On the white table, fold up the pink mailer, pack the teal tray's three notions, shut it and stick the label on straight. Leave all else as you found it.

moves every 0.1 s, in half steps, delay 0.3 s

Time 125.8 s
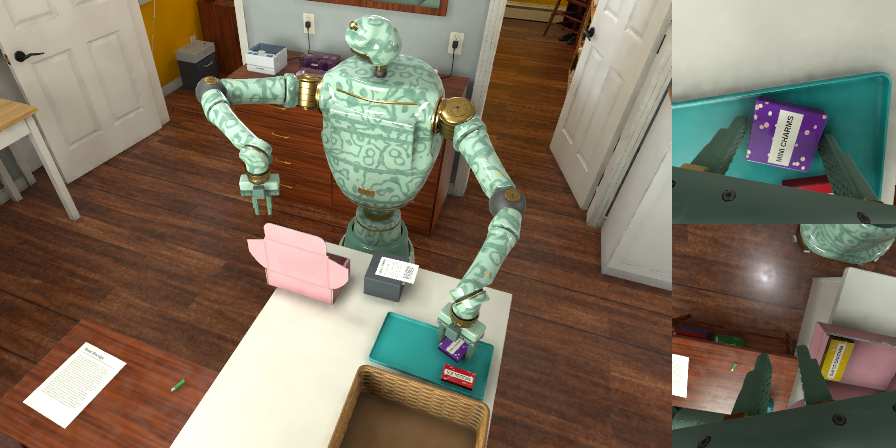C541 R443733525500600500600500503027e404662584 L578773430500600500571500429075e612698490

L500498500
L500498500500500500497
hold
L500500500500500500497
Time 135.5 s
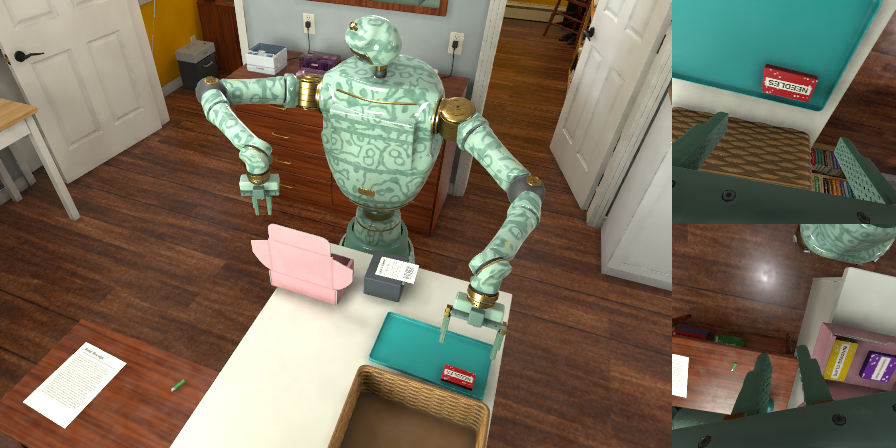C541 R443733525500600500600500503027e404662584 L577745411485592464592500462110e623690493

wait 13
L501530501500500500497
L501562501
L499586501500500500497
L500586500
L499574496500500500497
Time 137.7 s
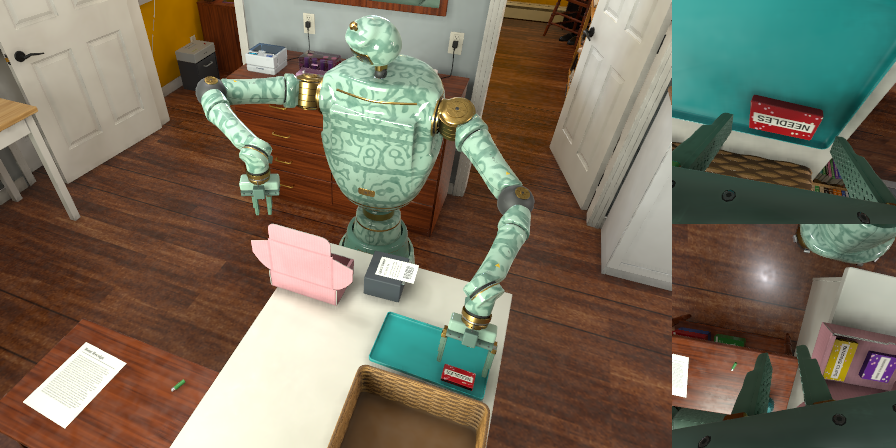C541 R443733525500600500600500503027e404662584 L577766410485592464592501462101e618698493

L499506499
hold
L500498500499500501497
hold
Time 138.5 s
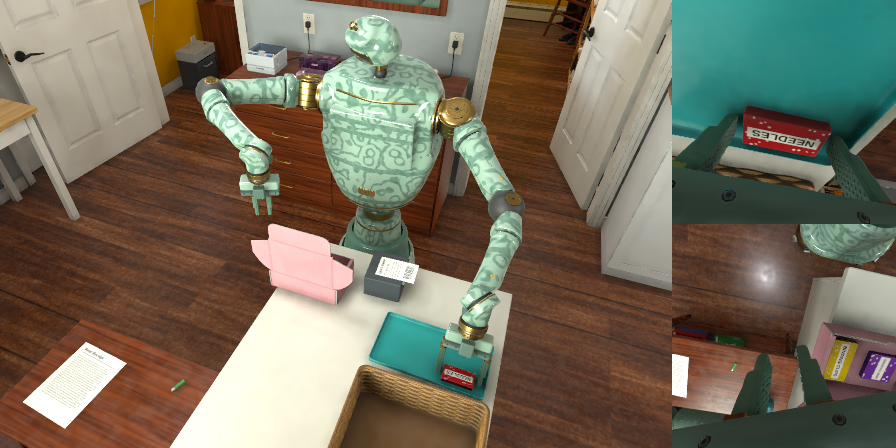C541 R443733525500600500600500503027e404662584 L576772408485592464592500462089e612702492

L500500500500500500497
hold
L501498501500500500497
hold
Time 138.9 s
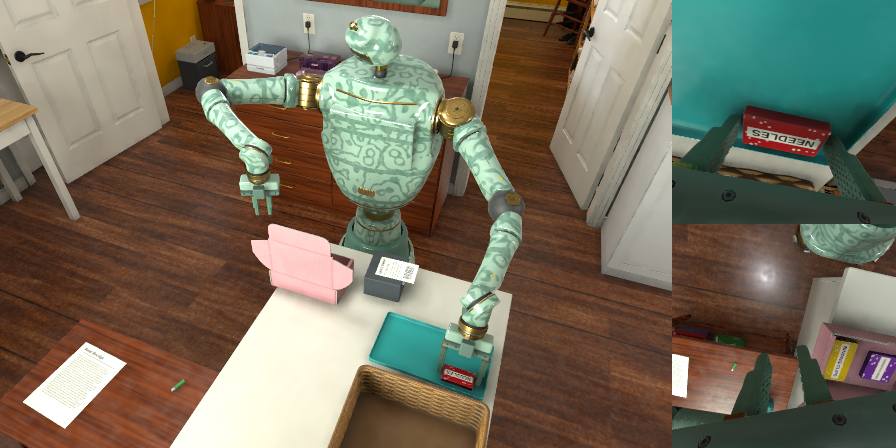C541 R443733525500600500600500503027e404662584 L576772408485592464592500462083e612702492

L501498501500500500497
hold
hold
hold
L499468501500500500497
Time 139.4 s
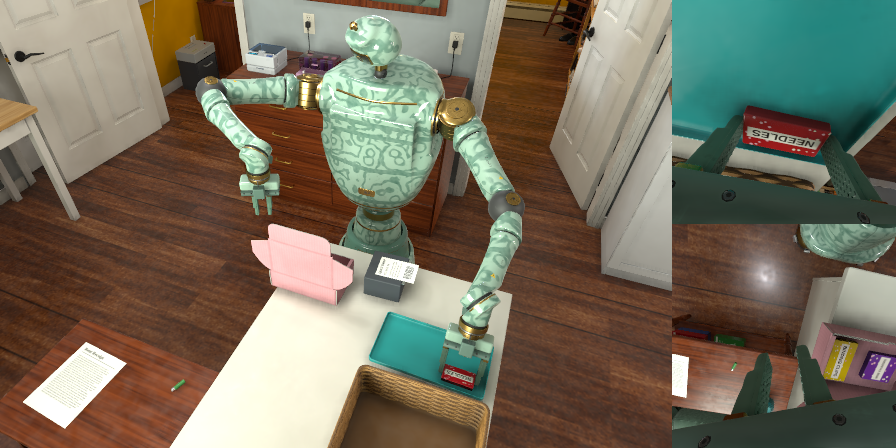C541 R443733525500600500600500503027e404662584 L576772408485592464592500462079e612702492

L494436506e524466496
L479422518501500499500
L459432535504498499500
L435450553507498499500
L415464567509500497500
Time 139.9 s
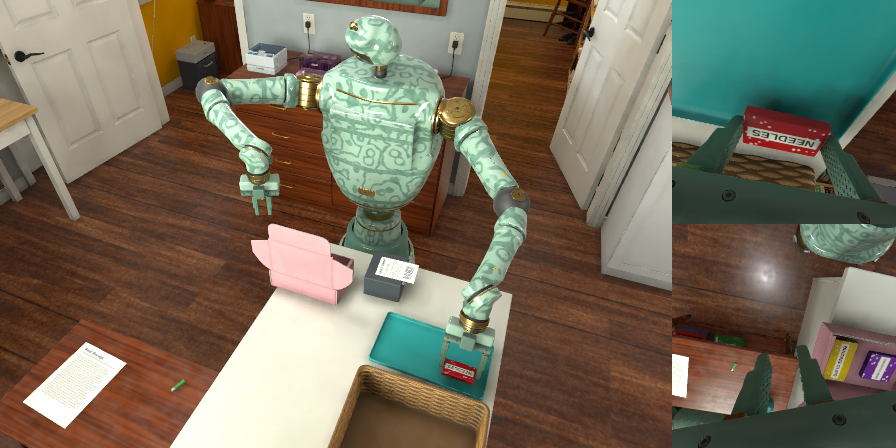C541 R443733525500600500600500503027e404662584 L575764409485592464592500462079e615698492

L405470577509500497500
L405472583509500497500
L412476593509500497500
L423478601509500497500e483486489
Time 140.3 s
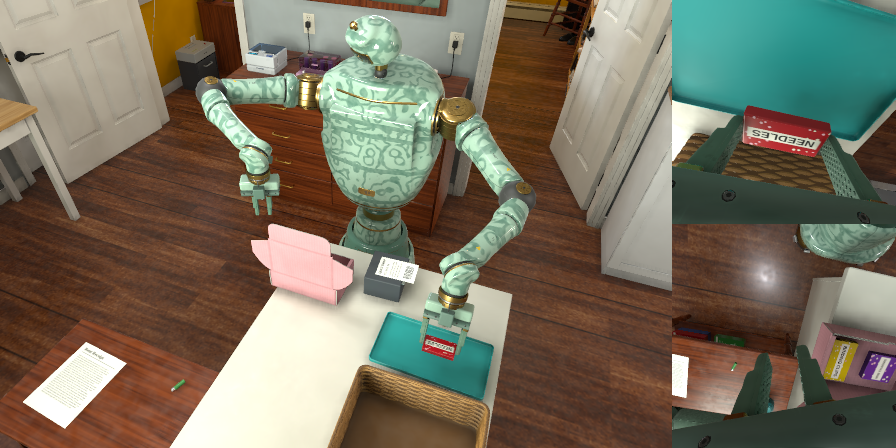C541 R443733525500600500600500503027e404662584 L561754420487594468593500462079e617693491

L445484613509500497500
L467488623509500497500
L483494629509500497500
L488498630509500497500
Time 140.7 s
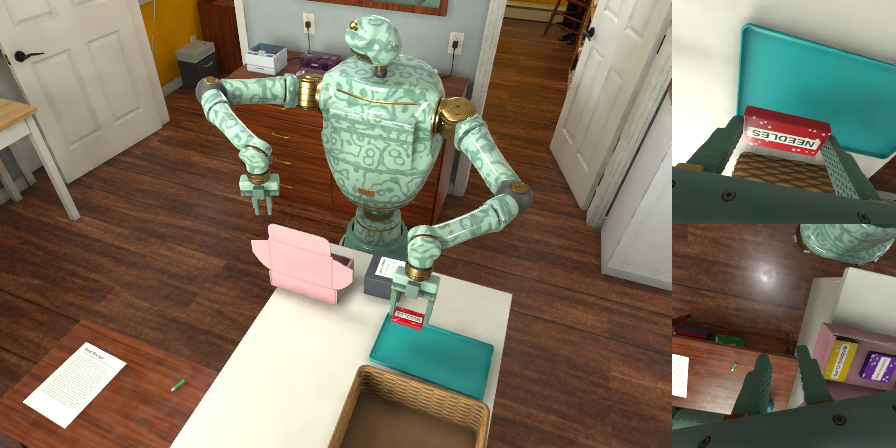C541 R443733525500600500600500503027e404662584 L544749440489596473593500463079e614691489

L469498623
L444498611506500497500
L416498591
L395496570
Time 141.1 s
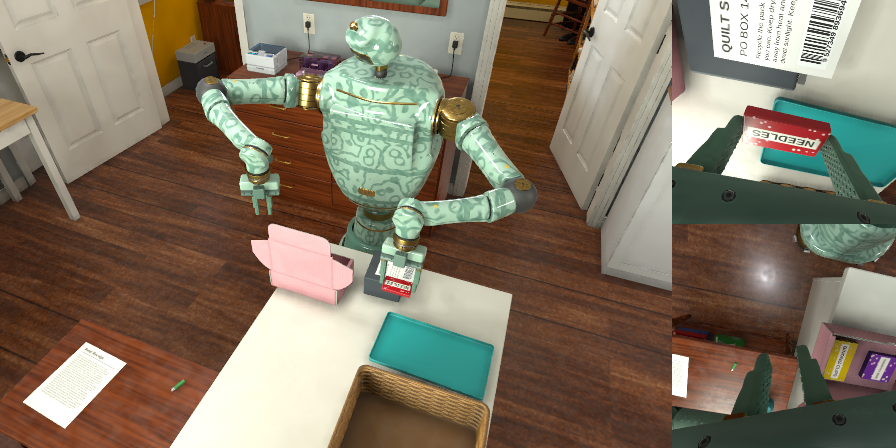C541 R443733525500600500600500503027e404662584 L540748466491597477593500463079e617690490

L385496554503500500500
L382496549
L382496546
L388494543
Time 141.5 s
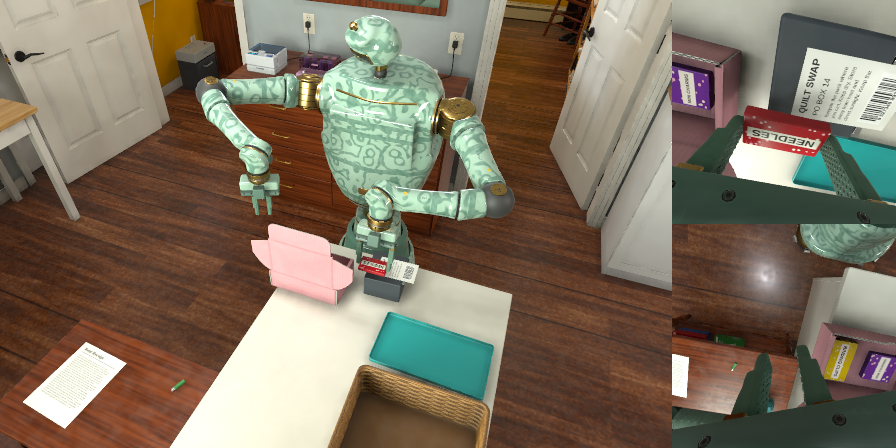C541 R443733525500600500600500503027e404662584 L522748484492597479593500463079e601690485

L406494536501500501500
L429496528
L460498517
hold
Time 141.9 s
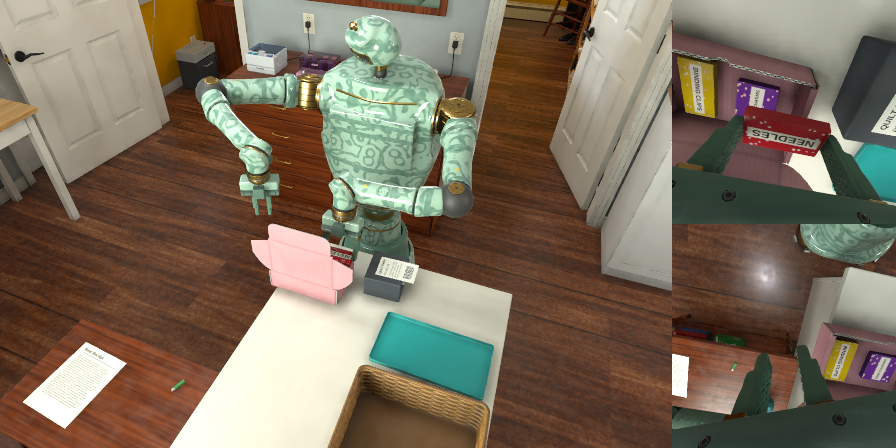C541 R443733525500600500600500503027e404662584 L498747493493598480593500463079e575690485

hold
hold
L490514484489502506500
L480532469476502510500
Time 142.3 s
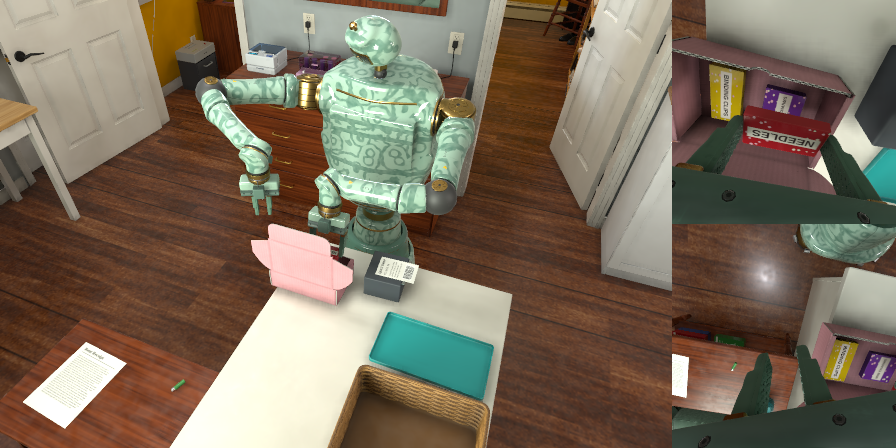C541 R443733525500600500600500503027e404662584 L491747496492598480593500464079e565689488

L480552469473500510500
L485564476480500508500
L492566486489500506500
L497562494
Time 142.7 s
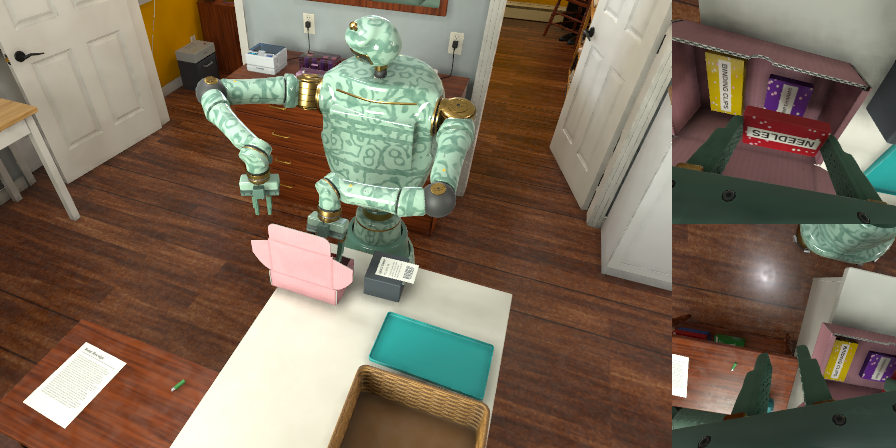C541 R443733525500600500600500503027e404662584 L489751492488595470593500463079e565692488

L500550500
L501538501
L500520500
hold
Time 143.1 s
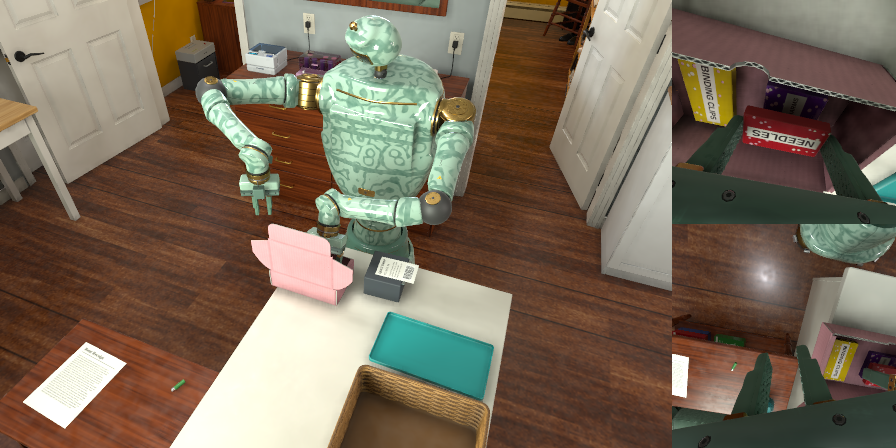C541 R443733525500600500600500503027e404662584 L487765489485592464593500463079e564701491

hold
L501498501500500500509
hold
hold
hold
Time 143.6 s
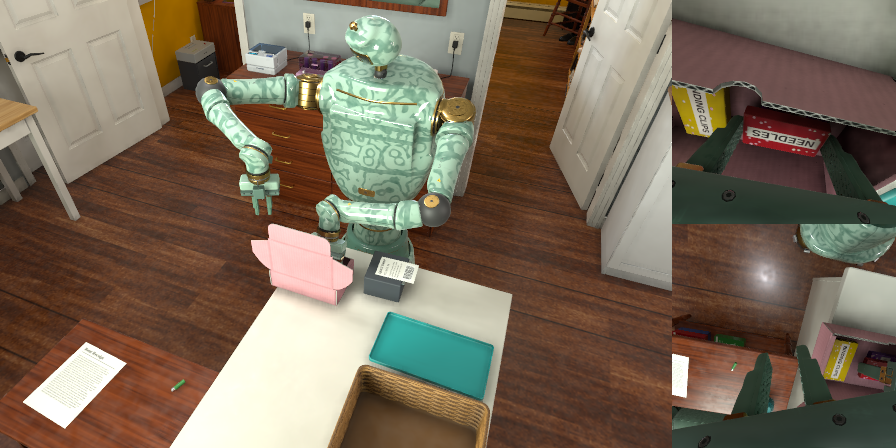C541 R443733525500600500600500503027e404662584 L487768489485592464593500463079e564704493

L501492501
L503460506
L504422513500502500460
L504400516501506499460
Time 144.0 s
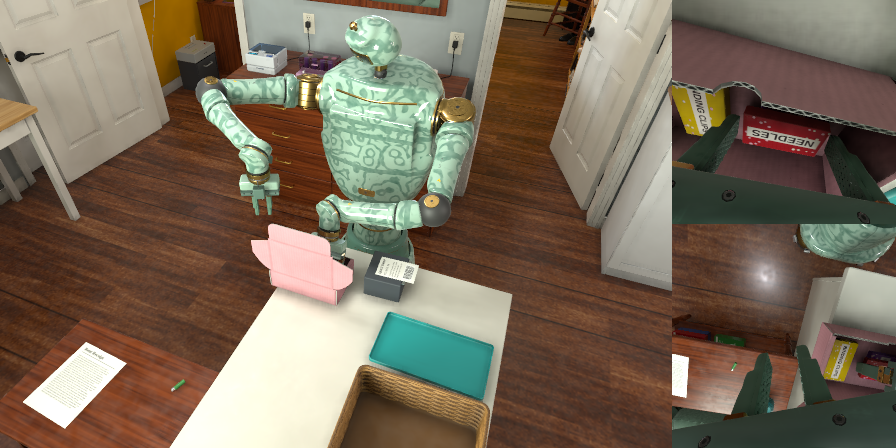C541 R443733525500600500600500503027e404662584 L487768489485592464593500463088e564704493

R500498500499498499500 L504400516506512497460
R494494491496488496500 L500416511513522496460
R487490482492474491500 L494434508517532494460
R482486473489462489500 L490440504523540495500
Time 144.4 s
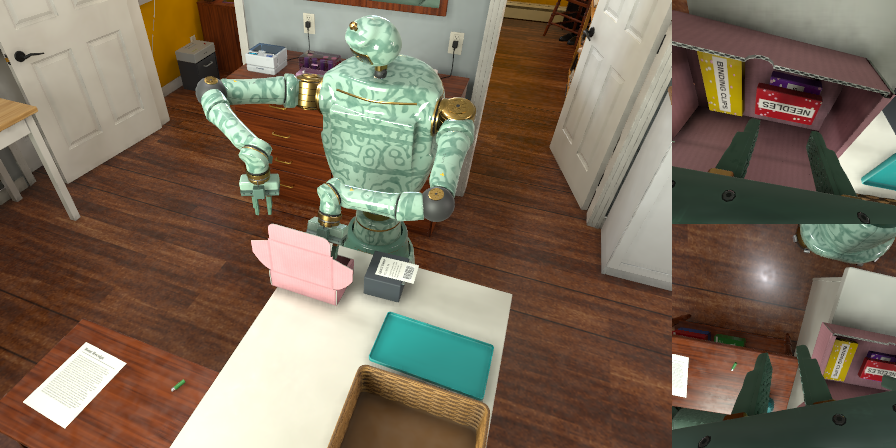C541 R443733525500600500600500503027e404662584 L488752492484592465592500460048e565697490

R479484467485456487500 L490438504524546493500
R478480463483452486500 L491432506525548495500
R478480463482452484500 L490432507524548496500
R479480464482452484500 L483434503518550499500
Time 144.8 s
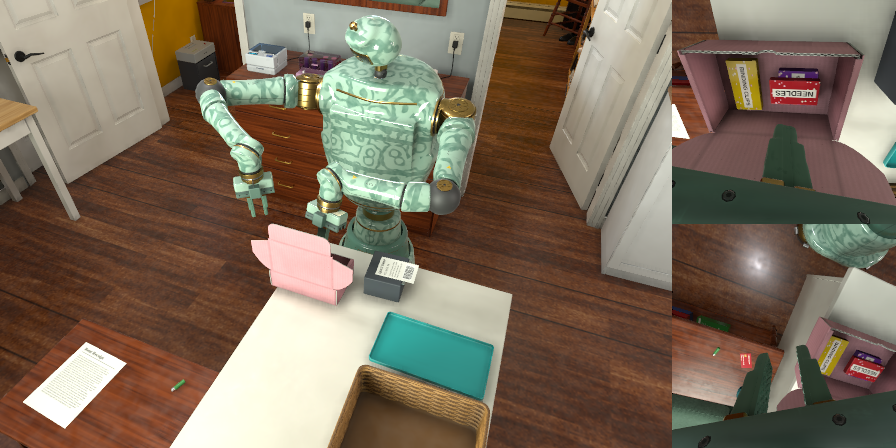C541 R440731521507600494597495524027e402664587 L486738493481597482579504439000e567688487

R478480466482450484500 L475440500511552503500
R478480466483450486500 L468446496501550510500e474500508
R480482463483450486500 L462452493494550517500e477508508
R490494453479452484500 L458454491493550521500
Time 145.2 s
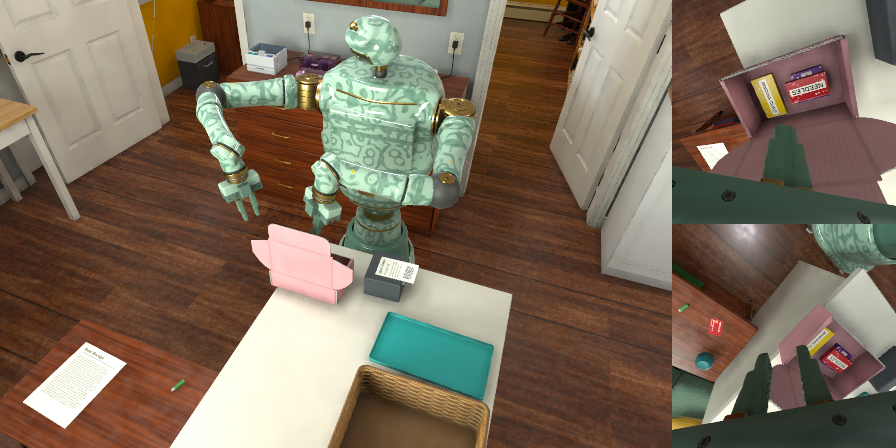C541 R435727513521597486582490556027e401668590 L483724494481598503553513416000e566683486

R498506443475456486500 L456454493491550523500
R505516445476464487500 L456456493490548521500
R509520452480472491500 L456456493490548521500
R519532465487482496500 L455460486491546520500
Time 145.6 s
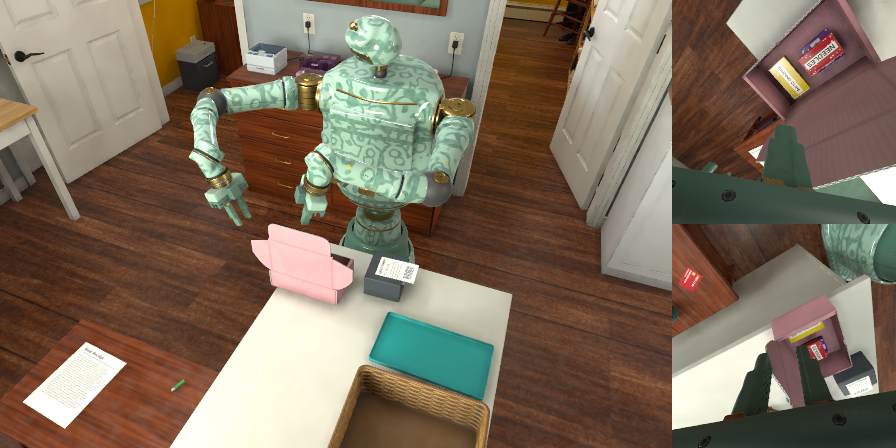C541 R432725504537591484556492582027e402672586 L475714492472595509518515403000e561683488

R526546478493492499500 L452468474491542517500
R530554485e510522482 L445482456489536511500
R530556487e510520485 L442496444489530508500
R527550490500500500500e510520485 L459518456489520506500
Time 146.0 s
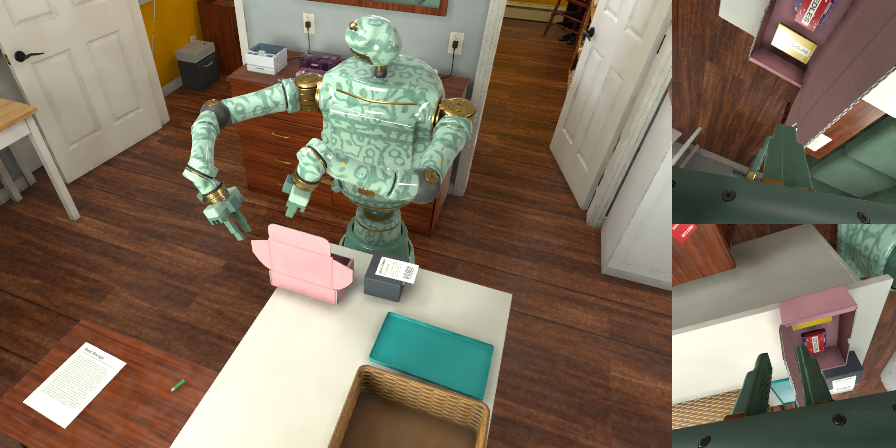C541 R434730495546587481540499592027e405678579 L466706490463591515482509402000e554682491

R523540492499500499473 L478538474493510504500
R516522496 L492544489496504501500
L499542499
L501526501
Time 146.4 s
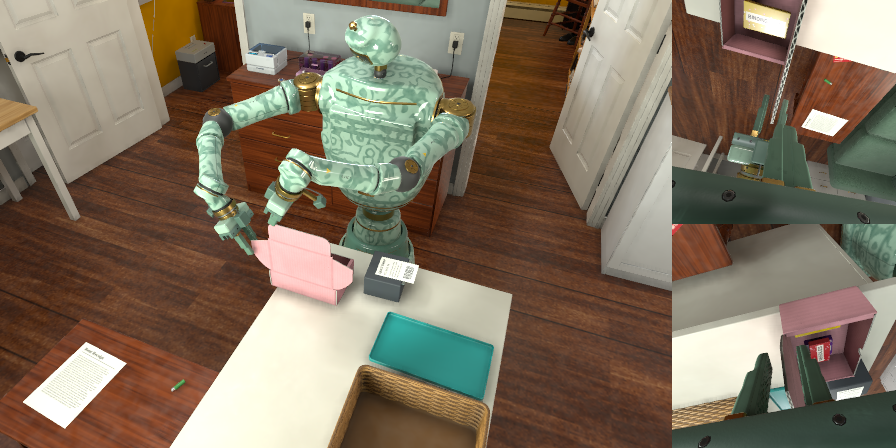C541 R440742492546587480540500592022e407683575 L456707481461591517463501407000e542678498

R501504501
hold
hold
L504500510
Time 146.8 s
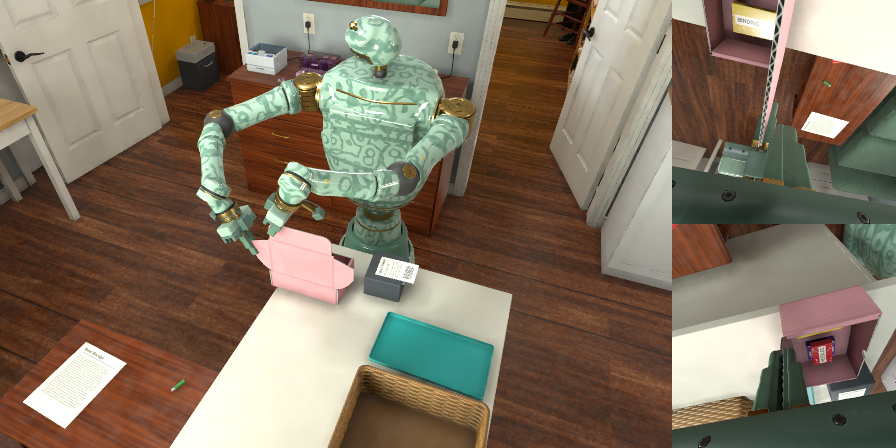C541 R441743492546586479540500592002e407684575 L455714480461591516462500407000e541682499

L508504520
L513508527
L513512527500500500520
L510520524
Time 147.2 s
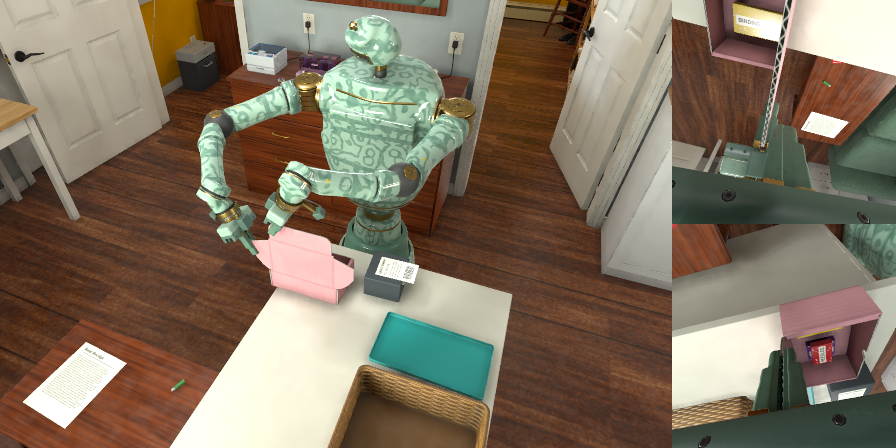C541 R441743492546586480540500592002e407684575 L456714482461591516462500407000e543684498

R501504501503500500500 L507532518501500499533
L503540511
L503546506501500499503
L500552500
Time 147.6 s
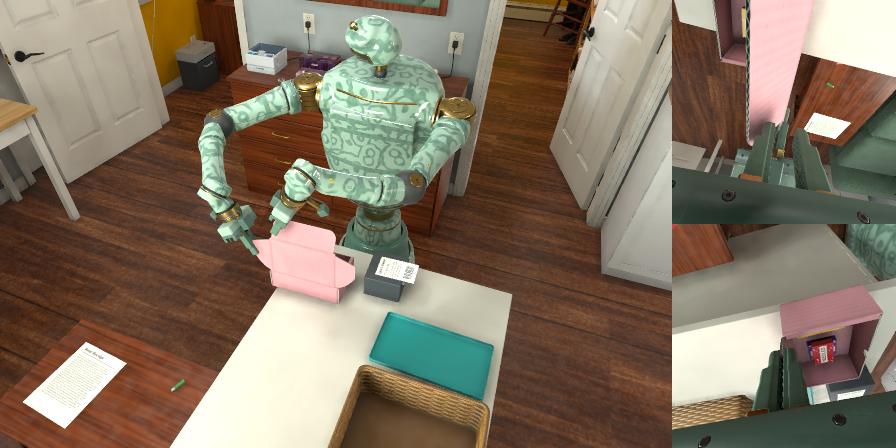C541 R441743492546586479539502592002e407685575 L458717486461591515463499407032e546688496

L499554496500500500496
L497552491
L497546491497500500489
L497534494
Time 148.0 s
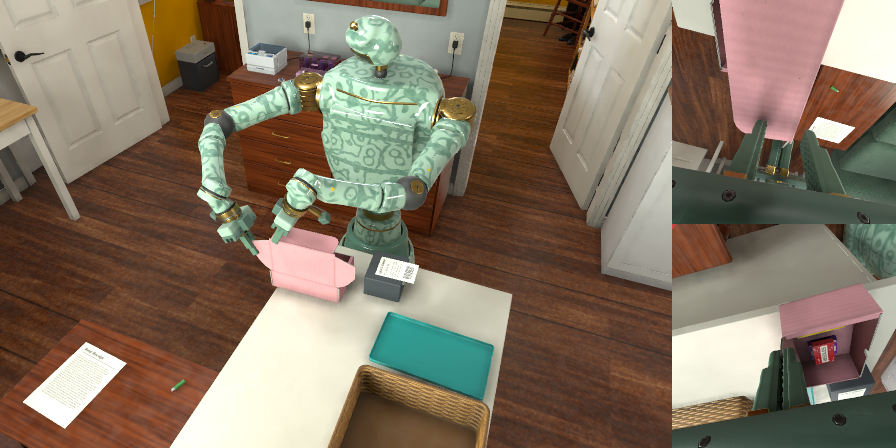C541 R441743492546586479540501592002e407685574 L458725488461590517462501407036e547693497

L497522494499500499476
L499512493
L497510497500500500500
hold
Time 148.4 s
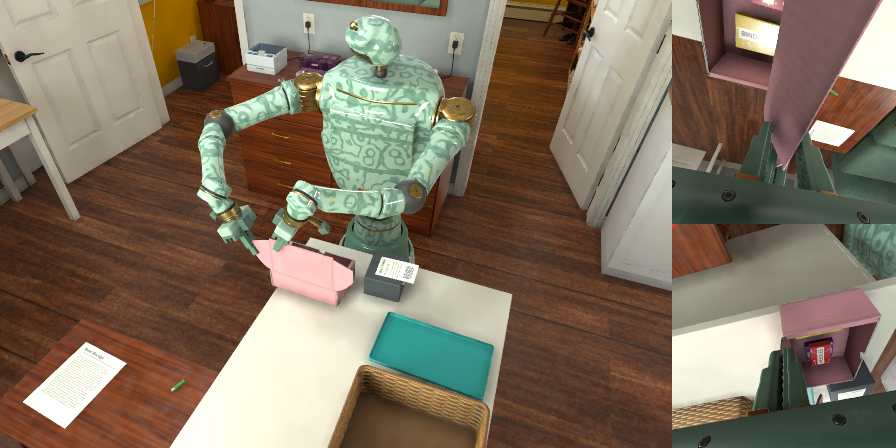C541 R441743492546586480539501592002e407685574 L458732486461590516462500407012e547697498

hold
hold
L500506500497500500535
L500498503
L501472504
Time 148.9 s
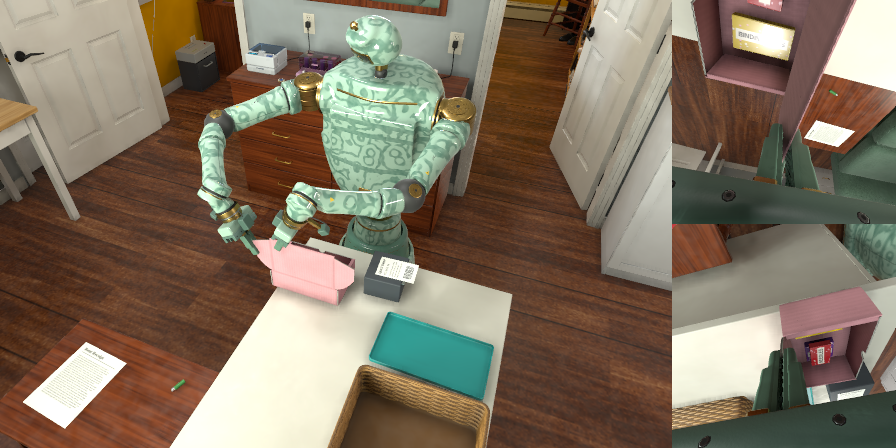C541 R441743492546586480539501592002e407685574 L458732486461590517462501407005e547697498

L503440503500500500488
L510430499
L520440494
L544464482
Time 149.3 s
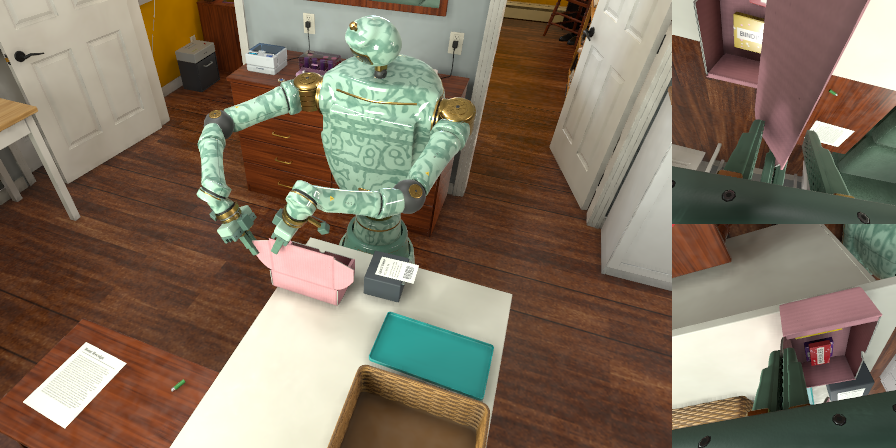C541 R441743492547586480540500592002e407685574 L458728487461591516462500407040e547694497

L567484471500500503500
L592496460
L609498454503500503500
L616498450
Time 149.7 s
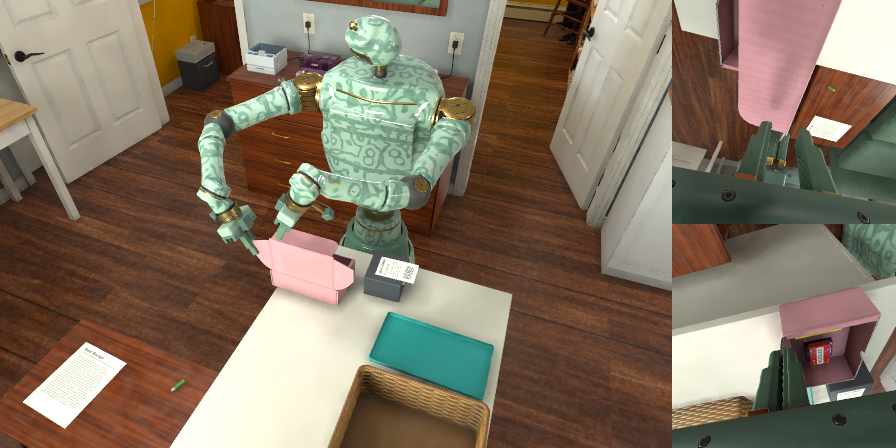C541 R441743492547586480539500592002e407685574 L462718485461591516463500407026e551691494

L618500449503502503500
L616506450503502503500
L612514451503500506500
L601520454503500506500e583524508
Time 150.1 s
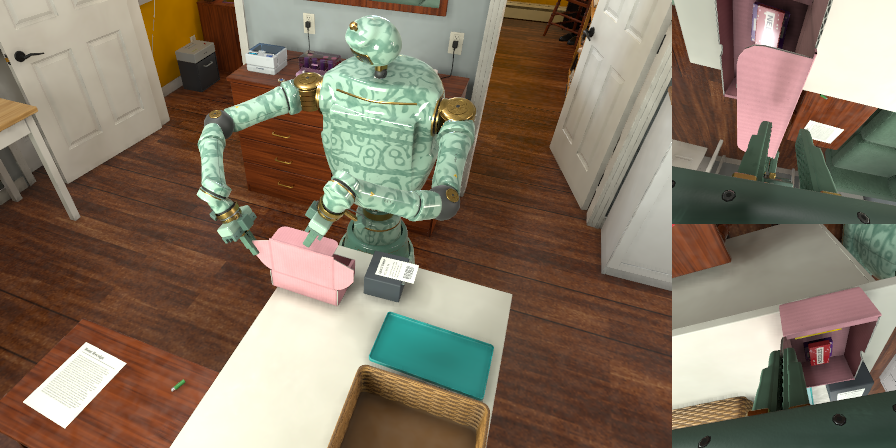C541 R441743492546586480539500592002e407685574 L483717476458589516463500407026e570694487

L585524461503502506500e565524512
L554532475e540524512
L524544490501500501500
L496556501
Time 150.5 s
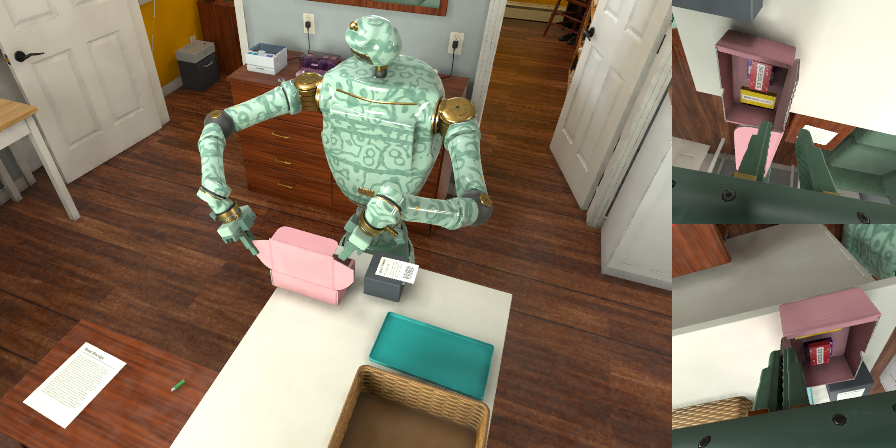C541 R441743492546586480539500592002e407684574 L506720465455587518463500407026e591698487

L482564507
L472564511
L470558513
L474548511
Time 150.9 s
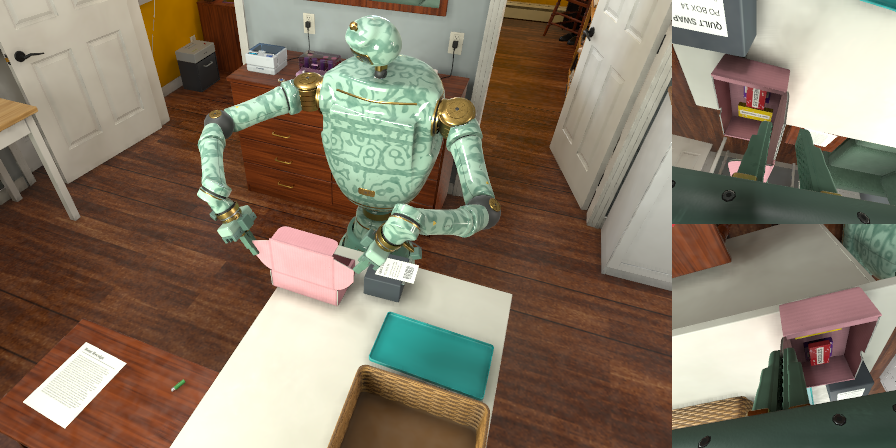C541 R441743492546586480539500592002e407685574 L513728462453586519462500407026e596704489

L480538508500500500474
L486522506
hold
hold
